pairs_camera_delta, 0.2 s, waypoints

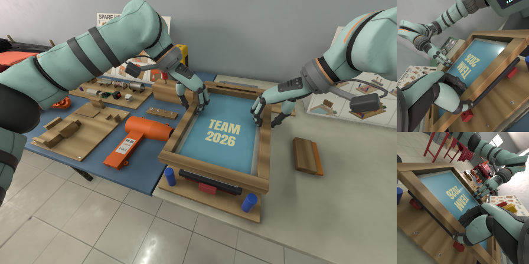R 164 -23 361, 4 66 75, -94 -22 25, 15, tips 13 26 104, 19 53 105, 5 53 106. L -16 -65 409, 3 66 75, -94 -23 24, 15, tips 13 -26 104, 20 -54 105, 5 -54 105. Base. Head 4 32. Camera 1252, -2 -68 -73

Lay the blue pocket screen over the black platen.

R: position x=-4 y=+5 z=+7 rotation rx=+0.3 ry=+0.0 rz=+0.2 grip=-15 thumb thumb_x=+1 thumb_y=+15 thumb_z=-5 index index_x=-1 index_y=-6 index_z=-2 middle middle_x=+0 middle_y=-9 middle_z=-3 | L: position x=-4 y=+5 z=+6 rotation rx=-0.3 ry=-0.2 rz=+0.4 grip=-15 thumb thumb_x=+1 thumb_y=-15 thumb_z=-5 index index_x=-1 index_y=+8 index_z=-3 middle middle_x=+0 middle_y=+7 middle_z=-3 | base forward=+0 left=+0 turn_left=+0.0 | head pan=+0.2 tilt=+0.0
